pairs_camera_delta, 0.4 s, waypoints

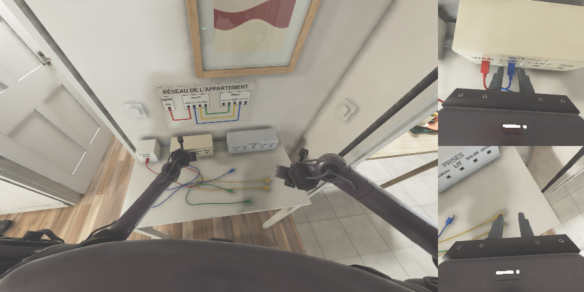R 295 127 652, 17 16 97, 95 25 -20, 30. L -175 61 822, -8 5 100, 99 -10 8, 30. Base. Head 5 52. Camera 738, 0 -61 -79

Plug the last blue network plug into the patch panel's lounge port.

R: position x=+0 y=+0 z=-1 | L: position x=+37 y=-2 z=-45 rotation rx=-4.1 ry=+2.3 rz=+7.7 | base forward=+0 left=+0 turn_left=+0.0 | head pan=-0.1 tilt=+0.0
